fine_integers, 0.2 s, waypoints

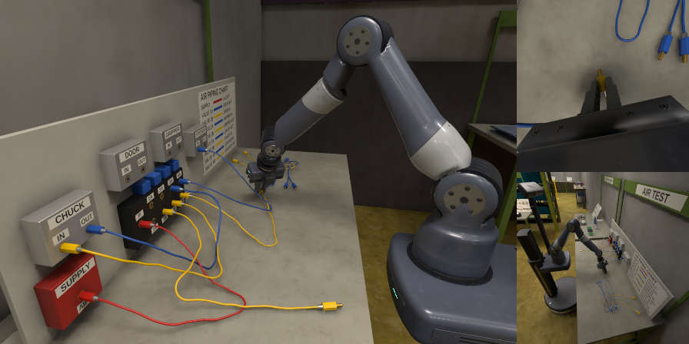R 546 -271 30, 27 -41 -87, -83 -55 1, 13. Base. Camera 343 639 458, 21 -91 -37, -97 -22 0
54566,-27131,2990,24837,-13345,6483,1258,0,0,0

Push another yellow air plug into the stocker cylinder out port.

53901,-26063,5530,24842,-13342,6462,15,-2,5,0
